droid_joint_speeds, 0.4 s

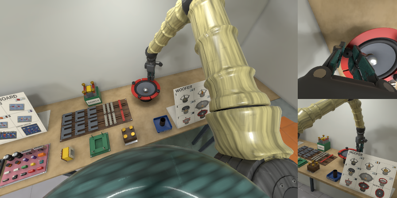R joints 114 15 10 80 -25 -37 -48, 858 -300 131, 0 0 -100, -86 51 0, 23. Torso joints 785. Base. Head -19 52. Camera 121 -25 847, 58 -20 -79, -33 -94 0

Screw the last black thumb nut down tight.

[0.03, -0.29, -0.37, 0.00, 0.77, 0.09, 1.59, 0.85, 0.000, 0.000, 0.000, 0.000, 0.00, 0.00]
